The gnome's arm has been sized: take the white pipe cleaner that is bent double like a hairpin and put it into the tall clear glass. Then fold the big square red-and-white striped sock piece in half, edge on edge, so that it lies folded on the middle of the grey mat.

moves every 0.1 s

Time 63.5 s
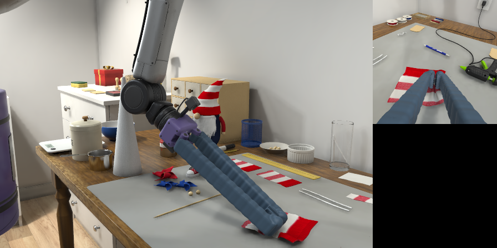C511 R549592436569557455445500416000e492425483

hold
hold
hold
hold
hold
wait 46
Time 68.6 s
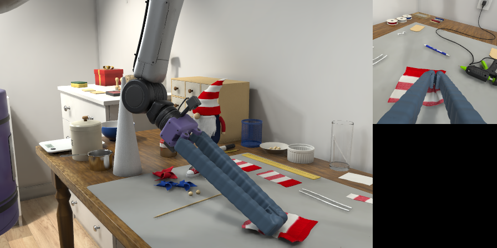C511 R549592436568557455445500416000e492425484

R500499502
R501495503
R503490506
R505486509
R505487509
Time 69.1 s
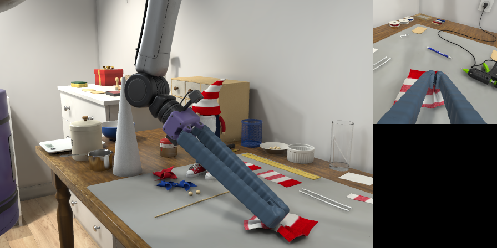C511 R551589439568558455445500416000e490421486

R505490508
R503494505
R501497503
hold
hold
hold
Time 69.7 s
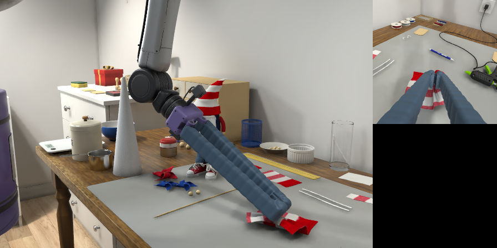C511 R552587441568558455445500416000e489418489

R499499499
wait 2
R501498502
R503497505
R506498510
R508500513
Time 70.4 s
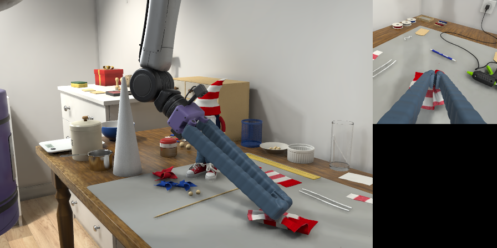C511 R554587443568558455445500416000e488418491

R508504514
R506507512
R504508508
R502505504
R501501501
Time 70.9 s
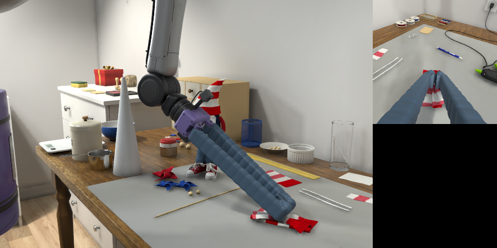C511 R557590448568558455445500416000e489422497

hold
R499499499
hold
hold
hold
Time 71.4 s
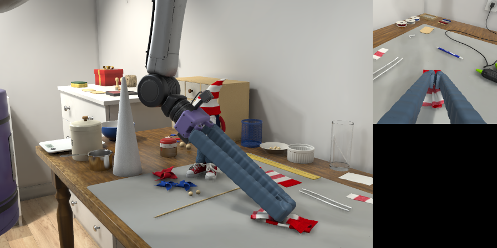C511 R557591448568558455445500416000e490422496

R499498500500500500528
hold
hold
R500499500
hold
R500500500
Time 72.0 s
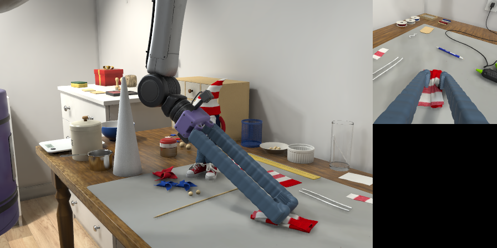C511 R557591449568558455445500416028e490422496

R500502500
R501501503
R504499507
R507498513
R510499517
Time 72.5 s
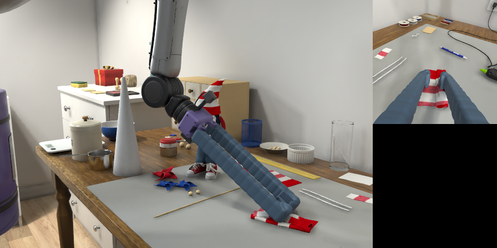C511 R560591453568558455445500416028e490423499

R511497519
R510492519500500500504
R506480516
R502468513500499500507
R497460510
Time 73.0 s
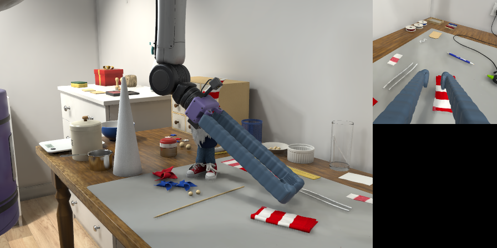C511 R563582462569557455446499416036e484416507

R493458509501500500503
R489457510
R487460509
R489469506
R492479504
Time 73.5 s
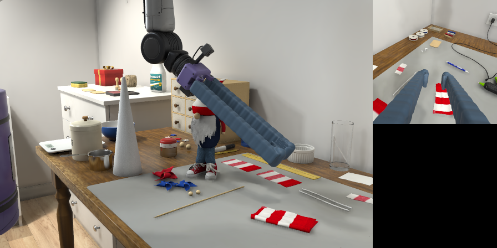C511 R558563466569558456446500416039e471396508

R496490502
hold
hold
hold
hold
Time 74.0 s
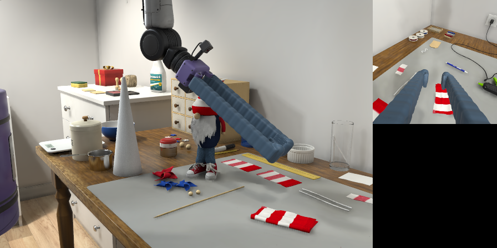C511 R558561467568558456445500416039e469394509

hold
hold
hold
hold
hold
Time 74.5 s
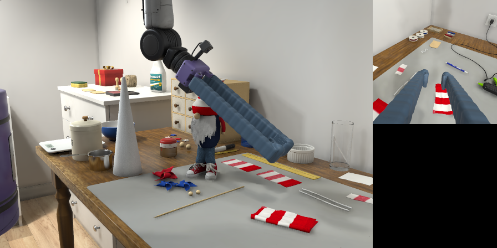C511 R558562467568558456445500416039e469394509

done
